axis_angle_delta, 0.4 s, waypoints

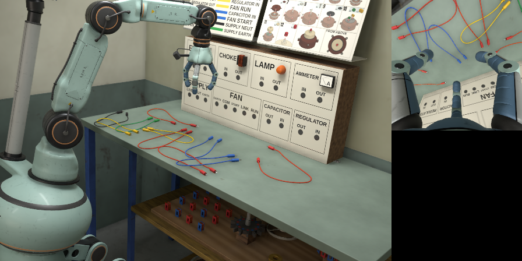R 439 -136 234, 2 3 -100, 82 57 3, 84, tips 0 -56 147, 41 23 147, -41 23 147. Base. Camera -693 -1259 630, 67 66 -34, 72 -69 7

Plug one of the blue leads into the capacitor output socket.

position: 1.4 0.4 -2.5; rotation: 0.04 -0.04 -1.00 30.4; gripper: 5.0; thumb: 0.0 1.6 0.0; index: -1.7 -0.9 0.0; middle: 1.7 -0.9 0.0
